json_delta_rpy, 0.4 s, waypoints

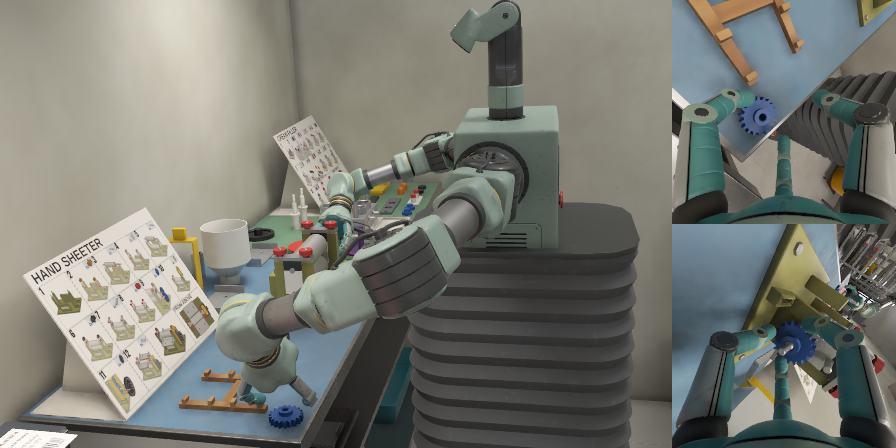R 472 -310 60, -1 85 -52, -1 52 85, 43, tips 0 -19 146, 28 15 149, -34 15 149. L 370 337 60, 5 -67 -74, 6 -74 67, 74, tips 0 45 146, 39 -22 146, -39 -23 147. Base. Camera -51 1418 669, 27 -92 -28, -96 -26 -7

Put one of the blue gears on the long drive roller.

{"right": {"position": {"x": -1.2, "y": 12.1, "z": 0.0}, "rotation": {"roll": 0.1, "pitch": -0.1, "yaw": 0.0}, "grip": 0.20, "thumb": {"thumb_x": 0.0, "thumb_y": 0.1, "thumb_z": 0.0}, "index": {"index_x": -10.0, "index_y": -1.0, "index_z": -2.2}, "middle": {"middle_x": 10.3, "middle_y": -1.3, "middle_z": -1.8}}, "left": {"position": {"x": -0.1, "y": -0.9, "z": 0.1}, "thumb": {"thumb_x": 0.0, "thumb_y": 0.1, "thumb_z": 0.0}, "index": {"index_x": 0.1, "index_y": 0.5, "index_z": 0.0}, "middle": {"middle_x": 0.1, "middle_y": 0.5, "middle_z": 0.0}}, "base": {"forward": 0.0, "left": -0.1, "turn_left": 0.0}}
